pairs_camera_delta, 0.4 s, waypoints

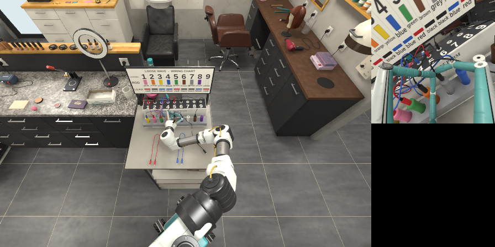R -94 -89 1269, 8 -63 77, 44 71 54, 1, tips 0 0 166, 13 3 168, -7 3 166. Base. Head -42 57. Camera 2044, 0 -53 -85

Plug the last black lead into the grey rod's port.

position x=+3 y=-11 z=-17 rotation rx=+0.2 ry=+0.0 rz=+0.0 grip=+7 thumb thumb_x=+0 thumb_y=+13 thumb_z=-9 index index_x=-22 index_y=-9 index_z=-13 middle middle_x=+15 middle_y=-8 middle_z=-10 | base forward=+0 left=+0 turn_left=+0.0 | head pan=+0.1 tilt=+0.0
